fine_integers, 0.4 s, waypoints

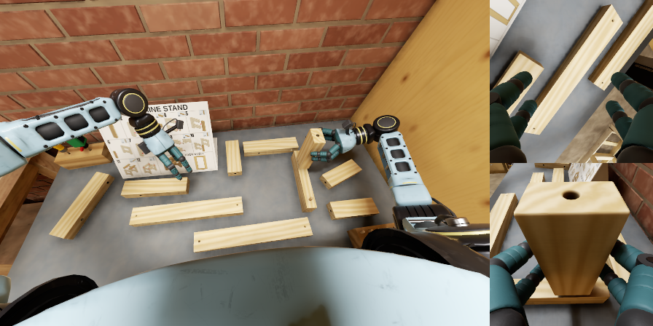R 452 -305 941, 10 90 -42, 99 -11 0, 56, tips 18 -36 130, 19 37 131, -19 37 131, -19 -36 131. L 423 173 966, -32 -23 -92, -73 -56 40, 84, tips 19 50 131, 19 -50 131, -19 -49 131, -19 50 131. Base. Camera 121 -10 1449, 51 -7 -86, -13 -99 0
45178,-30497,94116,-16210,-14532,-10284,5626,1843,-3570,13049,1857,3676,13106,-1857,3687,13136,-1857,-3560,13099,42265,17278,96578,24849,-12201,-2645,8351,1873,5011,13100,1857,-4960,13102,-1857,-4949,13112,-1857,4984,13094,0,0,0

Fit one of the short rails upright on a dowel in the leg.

45178,-30497,92516,-16190,-14696,-10217,4083,1846,-1154,12484,1857,-318,11803,-1857,-61,11936,-1857,124,11939,42233,17203,96594,24841,-12166,-2618,8370,1872,5034,13097,1857,-4972,13095,-1857,-4961,13105,-1857,4965,13087,28,-26,0
